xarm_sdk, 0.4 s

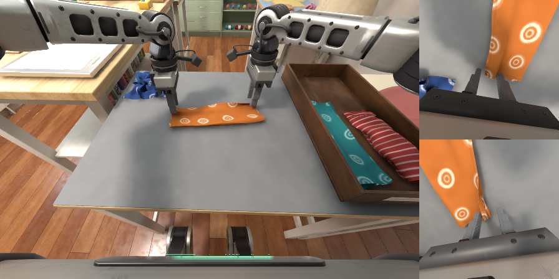R 534 -144 31, -4 0 -100, 100 4 -4, 36. L 503 118 26, -9 -1 -100, -100 -5 9, 35. Base. Head 0 53. Camera 114 0 352, 61 0 -80, 0 -100 0
right.set_servo_cartesian([534.1, -144.2, 31.4, -177.8, -0.3, 92.4])
right.set_gripper_position(275)
left.set_servo_cartesian([503.3, 118.2, 26.5, 175.0, -0.1, -87.3])
left.set_gripper_position(272)
base.move(0.0, 0.0, 0.0)
head.move(0.1, 52.7)

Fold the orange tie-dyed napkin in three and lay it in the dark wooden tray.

right.set_servo_cartesian([524.6, -141.1, 29.6, -175.2, -0.4, 93.4])
left.set_servo_cartesian([502.4, 119.2, 25.8, 175.0, -0.1, -87.3])
